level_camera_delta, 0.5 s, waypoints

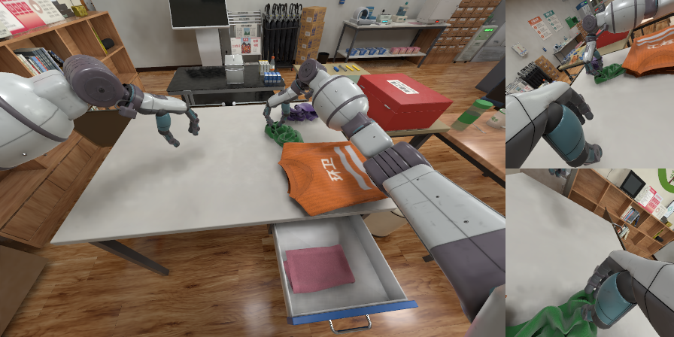R 111 467 705, 0 100 0, -97 0 25, 22, tips 21 37 152, 30 80 154, 6 80 154. L -232 358 462, 5 100 6, -63 8 -77, 53, tips 22 -21 153, 30 -94 155, 6 -94 154. Base. Head -6 49. Camera 1350, 0 75 66, 100 0 0

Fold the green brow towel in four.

R499517500500500500502t500498500i500500500m500500500 L500500500500500500499t500500500i500499500 B500500500 E500500
